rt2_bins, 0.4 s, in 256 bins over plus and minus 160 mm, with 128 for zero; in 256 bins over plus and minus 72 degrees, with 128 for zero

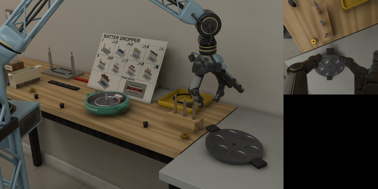R 323 -714 149, 4 -5 -100, 65 -76 7, 50, tips 0 -38 176, 30 125 157, 0 35 178, -30 125 157. Camera -886 -757 636, 91 22 -36, 22 -97 -3

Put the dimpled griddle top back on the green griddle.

0 125 120 96 131 129 130 171 128 128 128 128 128 128 128 128 128 128 128 128
